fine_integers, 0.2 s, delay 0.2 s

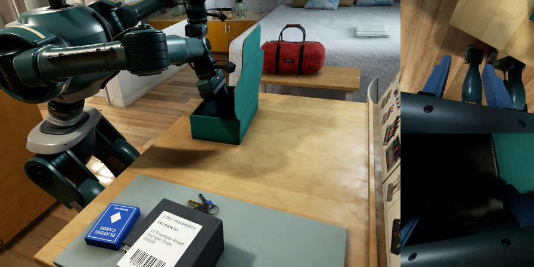R 468 33 23, 31 -5 -95, -19 -98 -1, 97. L 369 236 136, 0 0 -100, -1 -100 0, 44. Base. Camera 588 -812 450, -20 84 -51, 98 18 -8
46800,3311,2274,30653,-3026,4967,9653,36895,23635,13620,-31396,162,56,4361,0,0,0

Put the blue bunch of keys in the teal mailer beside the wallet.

46580,2165,10314,30655,-3028,4978,7595,36880,23634,13634,-31395,162,52,4361,-5,-2,3
